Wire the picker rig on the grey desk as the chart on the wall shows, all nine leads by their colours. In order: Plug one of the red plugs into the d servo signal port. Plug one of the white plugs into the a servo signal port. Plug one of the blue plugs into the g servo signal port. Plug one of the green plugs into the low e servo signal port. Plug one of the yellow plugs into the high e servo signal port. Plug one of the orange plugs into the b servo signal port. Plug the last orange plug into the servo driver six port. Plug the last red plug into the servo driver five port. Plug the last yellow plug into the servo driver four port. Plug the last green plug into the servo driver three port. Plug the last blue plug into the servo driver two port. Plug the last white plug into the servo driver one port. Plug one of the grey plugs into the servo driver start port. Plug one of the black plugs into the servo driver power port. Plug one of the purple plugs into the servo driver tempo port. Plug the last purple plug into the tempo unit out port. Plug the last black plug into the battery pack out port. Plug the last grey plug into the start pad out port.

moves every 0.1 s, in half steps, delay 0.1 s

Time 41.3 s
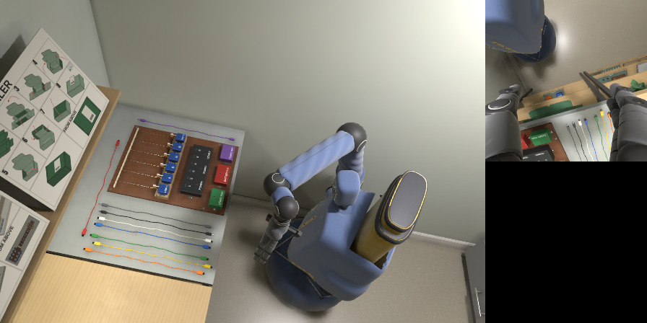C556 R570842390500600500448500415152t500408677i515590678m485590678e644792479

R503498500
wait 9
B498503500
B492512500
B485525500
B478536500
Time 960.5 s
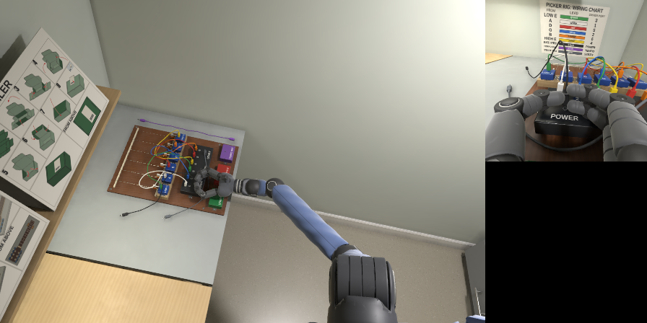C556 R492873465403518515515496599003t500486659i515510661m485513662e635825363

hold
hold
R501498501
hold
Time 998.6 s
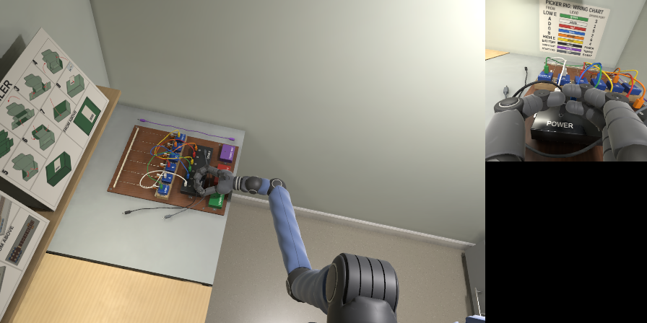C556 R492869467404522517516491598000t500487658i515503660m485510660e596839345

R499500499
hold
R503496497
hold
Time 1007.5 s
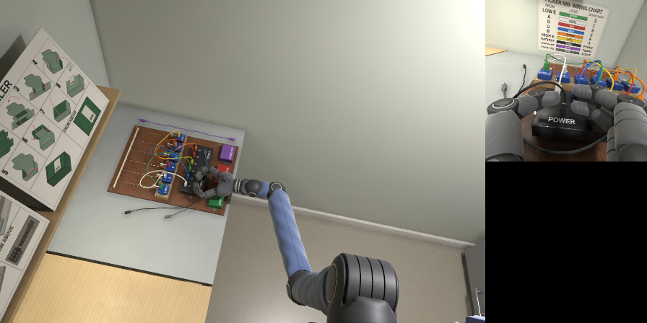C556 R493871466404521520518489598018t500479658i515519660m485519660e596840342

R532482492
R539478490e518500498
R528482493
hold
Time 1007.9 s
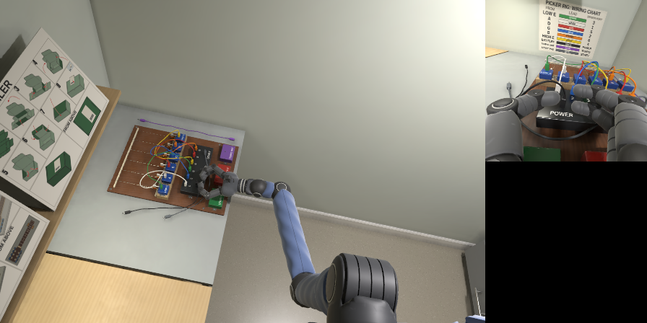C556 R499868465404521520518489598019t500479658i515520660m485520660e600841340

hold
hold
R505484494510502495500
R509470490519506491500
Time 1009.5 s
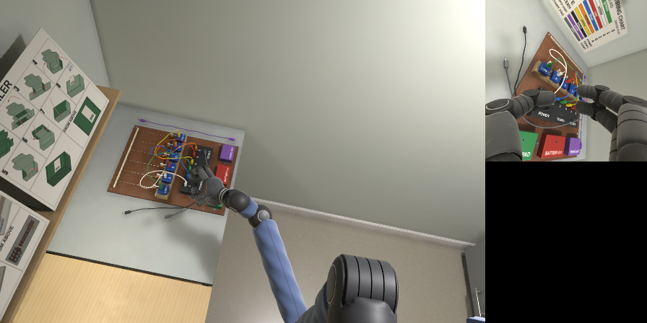C556 R488839443439555557491424565032t500472658i515526660m485527660e591845303

R435466443498490460500
R434472445494488465500
R441478451490488472500
R453482465491490481500
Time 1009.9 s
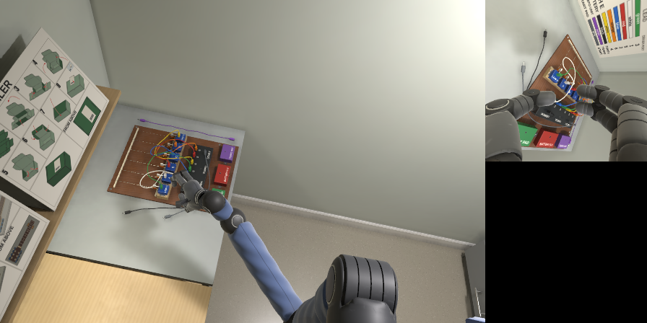C556 R474833431453571552466431564032t500472658i515526660m485527660e592844322

R464488475492492488500
R478490482495494493500
R491492489497498497500
hold
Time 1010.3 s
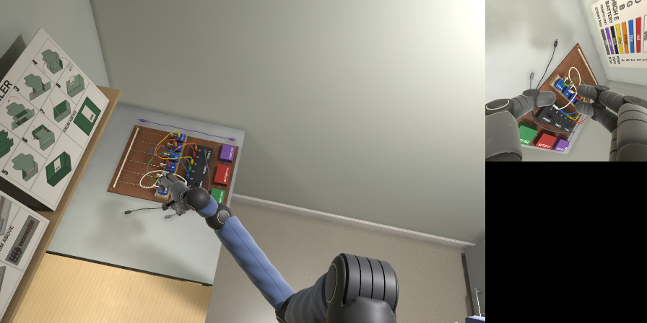C556 R468832427456577546457437565032t500472658i515526660m485527660e584844323

hold
hold
hold
B499498500
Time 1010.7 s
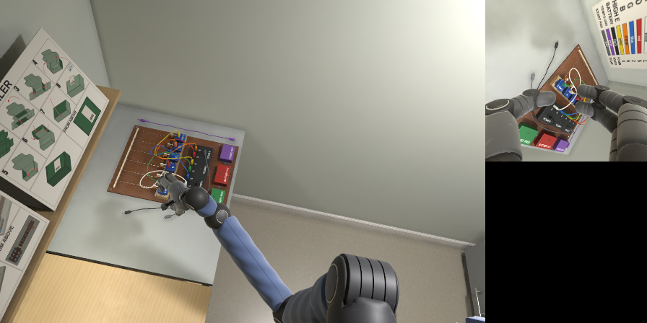C556 R468832427457578546457438565032t500472658i515526660m485527660e583844323

B497494500
B494489500
B491483500
R503498500 B488477500
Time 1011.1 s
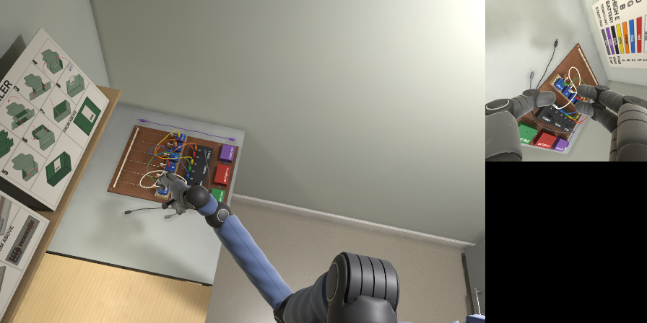C556 R470832429457578546457438565032t500472658i515526660m485527660e586844326

B486472500
B483467500
B481463500
B479458500
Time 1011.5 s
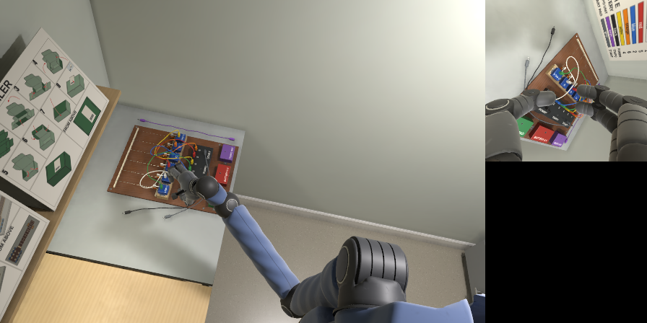C556 R478832441457578546457438565032t500472658i515526660m485527660e595844339

B477455500
B475452500
B474450500
B473448500
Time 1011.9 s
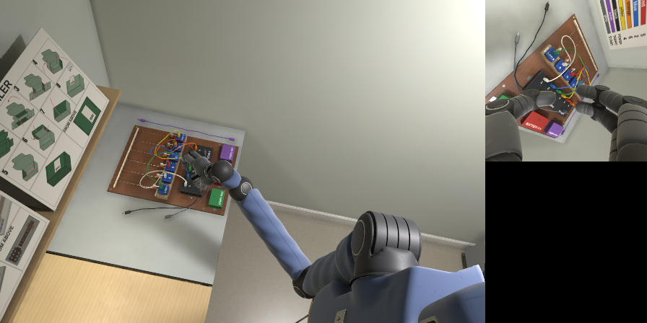C556 R491832459457578546457438565032t500472658i515526660m485527660e609844357

B473447500
B473447500
B473447499
B473448499
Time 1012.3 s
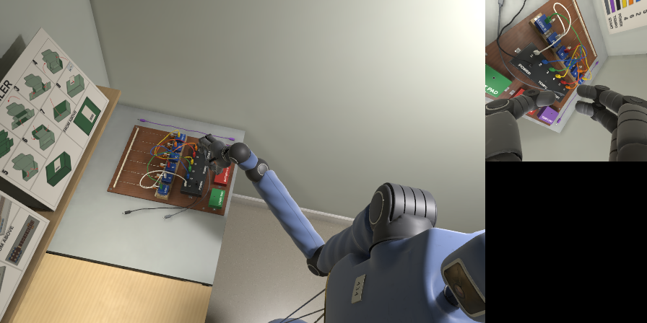C556 R506832479456578546457438565032t500472658i515526660m485527660e624844378

B474450500
B475452500
B477455500
B479459500
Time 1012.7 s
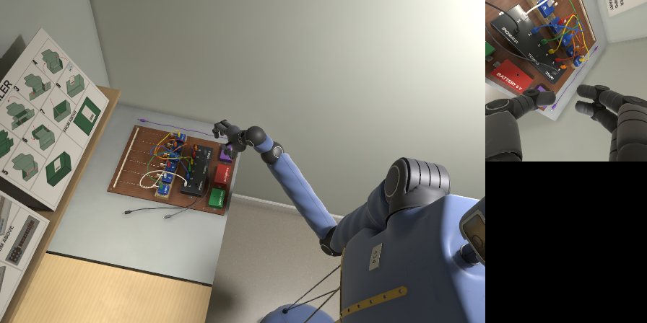C556 R520832498457578546457438565032t500472658i515526660m485527660e638844397

B481463500
B483467500
B486472500
B488477500
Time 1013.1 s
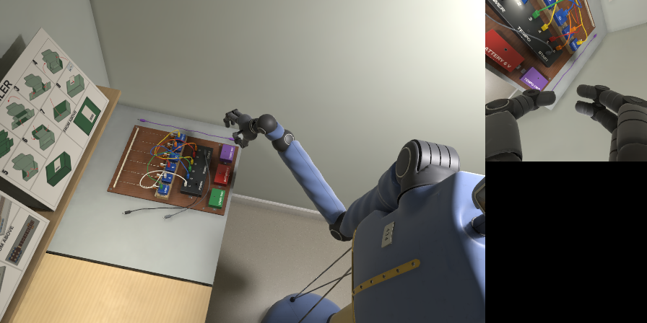C556 R530832512456578546457438565032t500472658i515526660m485527660e647844410

B491483500
B494489500
hold
hold
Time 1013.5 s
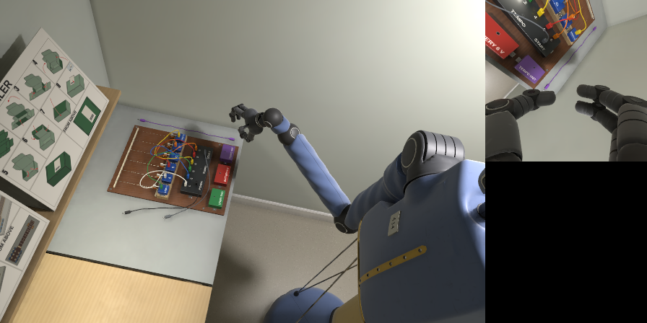C556 R535832518456578546457438565032t500472658i515526660m485527660e651844415

hold
hold
hold
R498518509497498492500t500501500m500499500
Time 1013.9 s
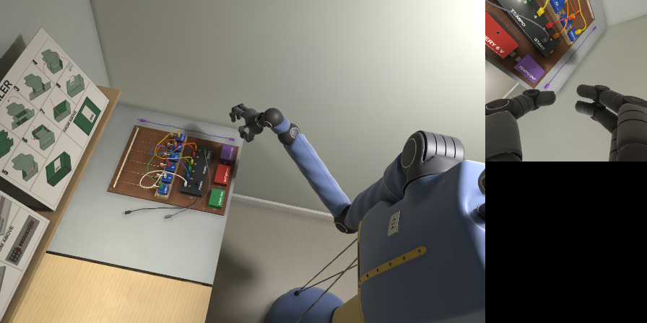C556 R535832518457578546457438565032t500472658i515526660m485527660e651844414

R491538516491498481500
R485556525482496472500
R486568530473496470500
R486574533465496473500e376478516
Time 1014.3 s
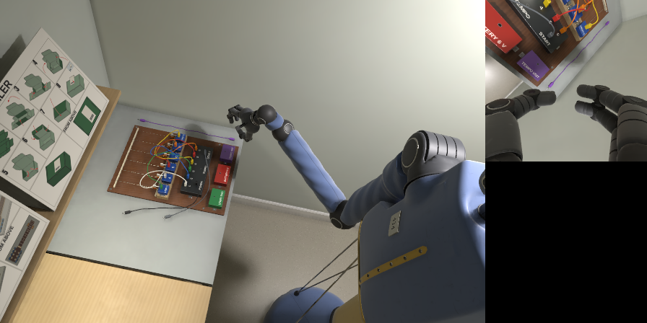C556 R533842522468587537447451569031t500472658i515526660m485526660e636842419

R489576539458498475500e377470528
R492582541455502481500e380462539
R495586541458504483500e404460553
R497582535472502480500e453468571
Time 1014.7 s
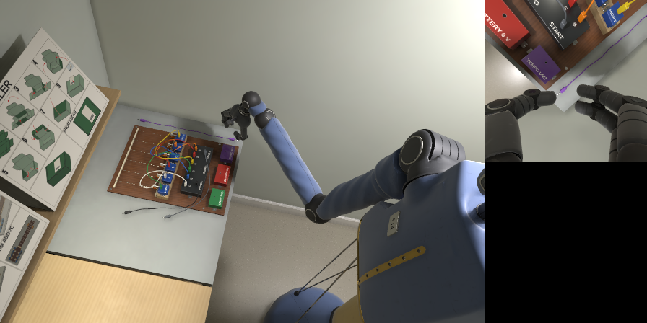C556 R531861530482598508441483579031t500473658i515526660m485526660e612835425

R497572530488500475500
R501556523495500476500
R502542515496500483500
R503526508498500490500
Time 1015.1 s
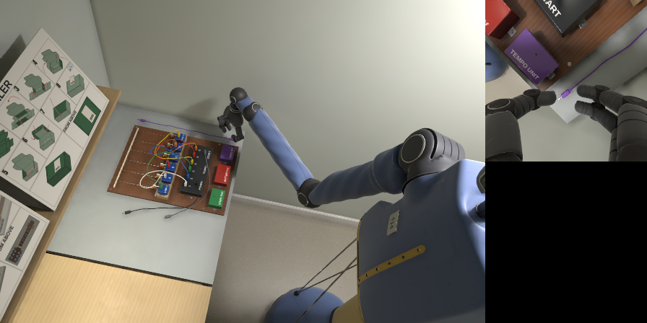C556 R530876536499600496440502580031t500473658i515526660m485526660e612831439

R503514503500500494500
hold
hold
R501496499500500500500
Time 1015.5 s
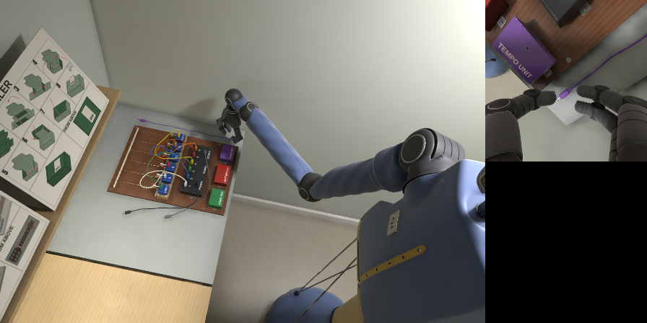C556 R530879537503600496440505580031t500473658i515526660m485526660e613830441

hold
hold
hold
hold
hold
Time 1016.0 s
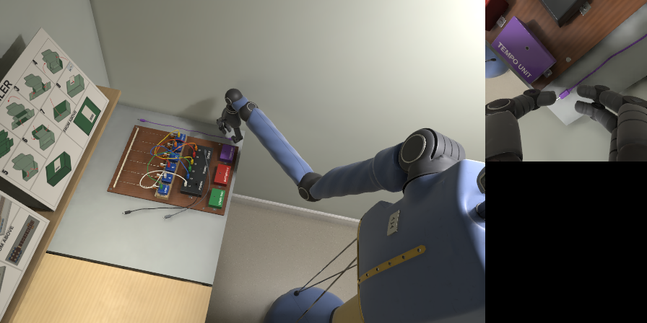C556 R530879538503600496440505580031t500473658i515526660m485526660e612830441

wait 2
R501506501500502500500
R503516503
R503520503501502501500
R503520503
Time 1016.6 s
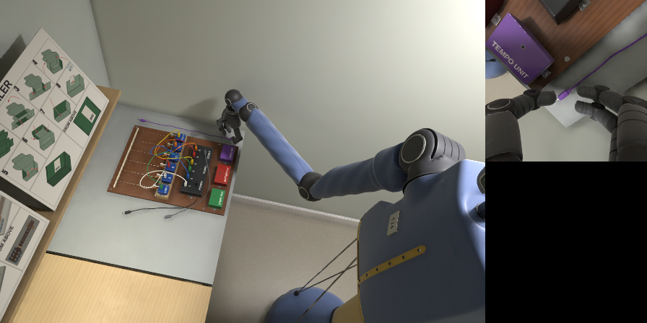C556 R530882538503600496441505581031t500473658i515526660m485526660e613830441

R501516501
R500512503
hold
hold
